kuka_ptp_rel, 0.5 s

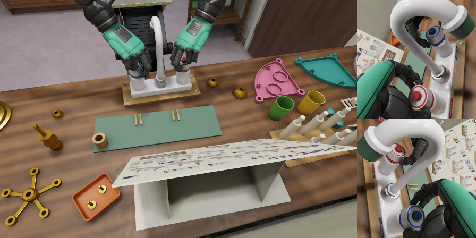R joints 108 52 -110 130 62 -46 39, 411 -46 891, 1 -1 -100, 65 76 0, 43, tips 15 16 124, 24 74 125, 6 75 125, -10 42 57, -22 41 51. L joints 111 65 -115 131 73 -41 21, 410 104 891, 0 -1 -100, -62 78 -1, 43, tips 17 -16 125, 25 -73 126, 7 -74 125, -10 -42 57, -22 -41 52. Torso joints 227. Base. Camera 887 -40 1335, -52 15 -84, 22 98 5

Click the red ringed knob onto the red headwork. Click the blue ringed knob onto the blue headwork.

R: PTP_REL {A1 10.98, A2 8.75, A3 4.10, A4 4.37, A5 22.72, A6 -3.83, A7 -18.16}
R: GRIP(82.8)
R: SET_thumb({thumb_x 0.0, thumb_y -14.5, thumb_z 0.8})
R: SET_index({index_x 0.5, index_y 17.9, index_z 0.2})
R: SET_middle({middle_x 0.2, middle_y 17.4, middle_z 0.2})
R: SET_ring({ring_x 0.1, ring_y -0.8, ring_z 4.7})
R: SET_little({little_x 0.0, little_y -1.5, little_z 4.9})
L: PTP_REL {A1 9.24, A2 8.50, A3 2.12, A4 2.77, A5 20.94, A6 -6.49, A7 -21.39}
L: GRIP(81.2)
L: SET_thumb({thumb_x -1.0, thumb_y 14.5, thumb_z 0.8})
L: SET_index({index_x -0.2, index_y -17.7, index_z 0.8})
L: SET_middle({middle_x -0.1, middle_y -19.3, middle_z 0.1})
L: SET_ring({ring_x 0.0, ring_y 1.3, ring_z 4.5})
L: SET_little({little_x -0.5, little_y 0.7, little_z 4.7})
SET_torso({t1 -4.1})
